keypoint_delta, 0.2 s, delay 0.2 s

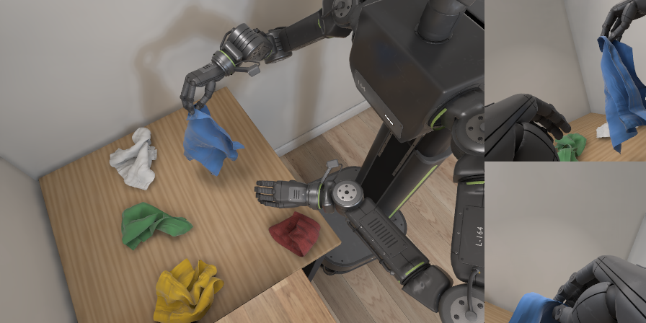R -171 631 500, -35 74 -58, -76 -58 -28, 0, tips 14 38 102, 19 49 106, 5 48 105, -11 43 103, -24 44 92. L 1 773 356, -54 71 46, 84 51 20, 44, tips 13 -11 105, 18 -68 105, 4 -68 105, -11 -68 102, -23 -70 92. Base. Camera 1802, -8 87 48, 100 9 0

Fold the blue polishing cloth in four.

R500499500498500502498500502t504529481i498479490m499490495r500500500l500500500 L501499500496496500503501500t500500500i500500500m500500500r500500500 B500500500
